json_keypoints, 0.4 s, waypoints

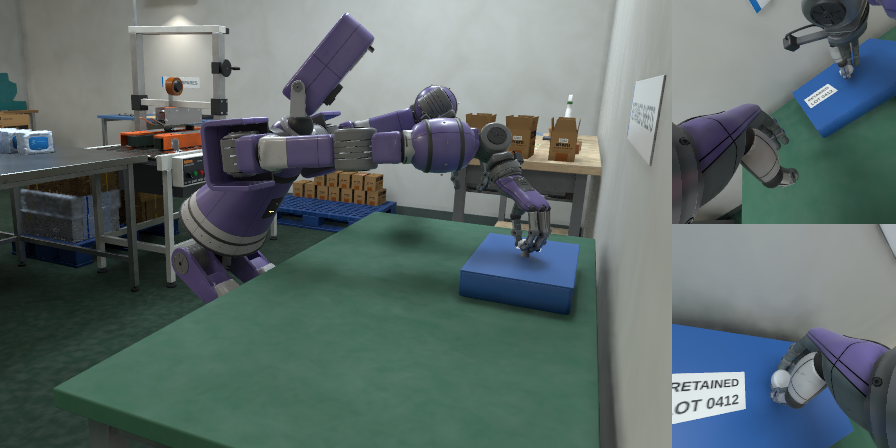R 765 -78 82, 1 -1 -100, 89 -45 2, 26, tips 16 25 124, 22 66 126, 4 66 126, -12 60 122. L 565 120 152, 0 0 -100, -99 -14 0, 40, tips 15 -19 124, 21 -75 125, 4 -74 125, -12 -75 122. Base. Camera 1013 -1239 386, -51 83 -24, 85 53 3
{"right": {"points": [762.9, -76.8, 202.5, 744.1, -67.5, 82.1, 785.1, -88.0, 82.8], "thumb": [16.1, 25.3, 124.4], "index": [21.9, 66.4, 125.6], "middle": [4.1, 66.0, 125.7], "ring": [-12.2, 59.8, 121.5]}, "left": {"points": [564.9, 120.2, 271.9, 535.3, 115.8, 151.9, 594.8, 124.2, 152.0], "thumb": [15.0, -19.4, 124.1], "index": [21.2, -74.6, 125.1], "middle": [3.8, -74.5, 125.4], "ring": [-12.3, -74.9, 121.8]}, "base": [0.0, 0.0, 0.000]}

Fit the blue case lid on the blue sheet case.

{"right": {"points": [763.1, -76.0, 208.3, 739.4, -64.4, 87.9, 789.3, -89.4, 88.7], "thumb": [16.0, 18.1, 124.5], "index": [22.1, 73.7, 125.7], "middle": [4.1, 73.7, 125.9], "ring": [-12.2, 68.5, 121.6]}, "left": {"points": [565.4, 120.1, 271.8, 535.8, 115.7, 151.8, 595.2, 124.1, 151.8], "thumb": [15.1, -19.2, 124.1], "middle": [3.8, -74.9, 125.3]}, "base": [-0.1, 0.0, 0.000]}
